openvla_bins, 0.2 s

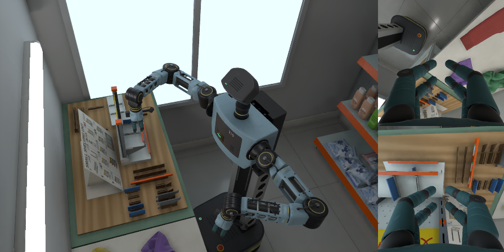R -270 10 1812, -3 71 71, 26 69 -68, 16, tips 18 -17 131, 19 16 131, -19 16 131, -19 -16 130. L 134 434 1462, -13 63 76, -48 63 -61, 15, tips 19 15 131, 19 -16 131, -19 -15 131, -19 16 131. Base. Camera 1611, 2 -68 -73

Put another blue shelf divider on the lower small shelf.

137 157 104 130 127 127 37 128 128 128 128 128 128 128 128 128 128 128 128 128 128 128 128 128 128 34 128 128 128 128 128 128 128 128 128 128 128 128 128 128 128
